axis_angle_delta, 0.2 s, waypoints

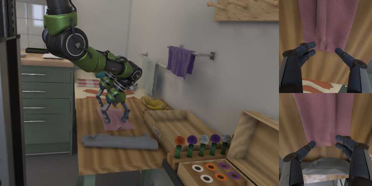R 354 19 43, 8 0 -100, 99 8 8, 52, tips 0 -35 145, 12 34 146, -12 34 147. L 337 228 43, 8 0 -100, -99 -11 -8, 52, tips 0 35 146, 12 -34 147, -12 -34 147. Camera 199 -919 455, 25 93 -28, 97 -23 10

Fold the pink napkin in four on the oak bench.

right position: -0.2 0.7 -1.0; rotation: -0.03 0.82 0.58 2.6; gripper: 5.3; thumb: 0.0 0.0 0.0; index: 0.0 0.1 0.0; middle: 0.0 0.1 0.0
left position: -0.5 -0.4 -1.0; rotation: -0.04 0.97 -0.23 2.2; gripper: 5.3; thumb: 0.0 0.1 0.0; index: 0.0 0.0 0.0; middle: 0.0 -0.1 0.0
